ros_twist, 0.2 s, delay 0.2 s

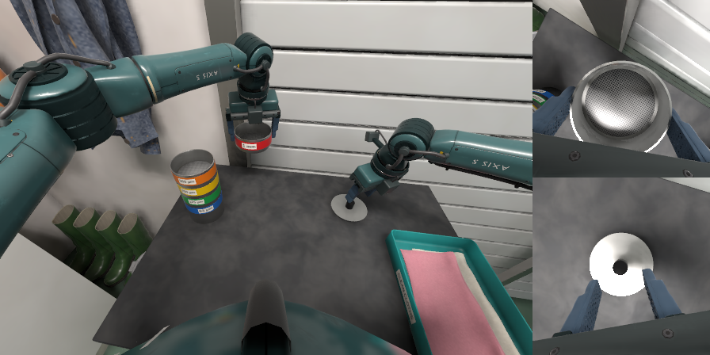R 487 -249 80, 23 8 -97, 35 -94 0, 50. L 611 36 189, 24 5 -97, 17 -99 -1, 101. Base. Head 0 43. Camera 112 0 492, 73 0 -68, 0 -100 0

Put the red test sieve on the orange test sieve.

right_twist: {linear: {x: 0.000, y: 0.000, z: 0.000}, angular: {x: 0.00, y: 0.00, z: 0.00}}
right_gripper: {position: 0.050}
left_twist: {linear: {x: -0.138, y: 0.175, z: 0.076}, angular: {x: 0.00, y: 0.00, z: 0.00}}
left_gripper: {position: 0.092}
cmd_vel: {linear: {x: 0.000, y: 0.000}, angular: {z: 0.00}}
head: {pan: 0.00, tilt: 0.00}
